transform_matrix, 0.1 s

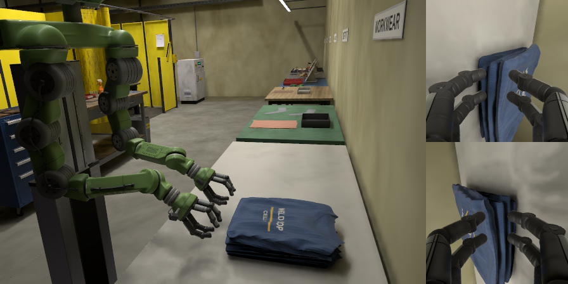R 535 -108 895, 81 4 -58, -58 -2 -81, 30, tips 19 -23 146, 18 23 146, -18 23 146, -18 -23 146. L 526 121 896, 82 4 -58, 58 2 82, 30, tips 18 23 147, 18 -23 146, -18 -23 146, -18 23 147. Base. Camera 838 -982 1448, -30 91 -28, 95 30 -5
right matrix: 0.046 -0.579 0.814 0.535 -0.999 -0.025 0.039 -0.108 -0.002 -0.815 -0.580 0.895; gripper: 0.030; thumb: 0.019 -0.023 0.146; index: 0.018 0.023 0.146; middle: -0.018 0.023 0.146; ring: -0.018 -0.023 0.146
left matrix: -0.044 0.575 0.817 0.526 0.999 0.024 0.038 0.121 0.002 0.818 -0.576 0.896; gripper: 0.030; thumb: 0.018 0.023 0.147; index: 0.018 -0.023 0.146; middle: -0.018 -0.023 0.146; ring: -0.018 0.023 0.147
base: 0.000 0.000 0.000

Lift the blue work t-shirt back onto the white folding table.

right matrix: 0.046 -0.579 0.814 0.533 -0.999 -0.025 0.039 -0.109 -0.003 -0.815 -0.580 0.895; thumb: 0.018 -0.023 0.146; index: 0.018 0.024 0.146
left matrix: -0.044 0.576 0.816 0.522 0.999 0.024 0.037 0.121 0.002 0.817 -0.576 0.895; ring: -0.018 0.023 0.146
